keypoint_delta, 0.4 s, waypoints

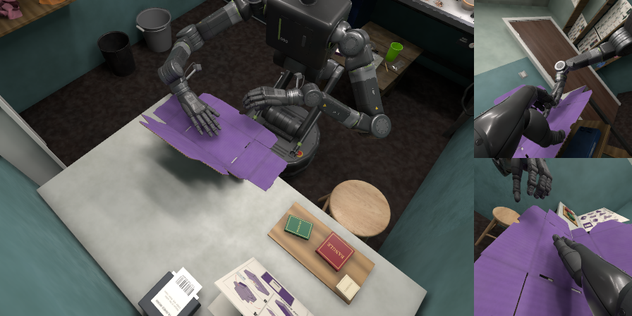R -112 952 718, 14 98 -15, 66 -21 -72, 30, tips 56 104 74, 27 145 96, 4 153 102, -17 145 97, -40 120 88. L 79 885 755, -70 71 -3, 71 71 4, 53, tips 15 -13 125, 21 -81 126, 4 -82 125, -12 -84 121, -28 -86 109. Base. Camera 1804, 2 86 51, 100 -2 0

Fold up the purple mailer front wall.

R500540500496501504502499497t500500500i500501499r500500500l499502497 L498553490494497500492486501t500502500i500498500m500499500r500500500 B500500500
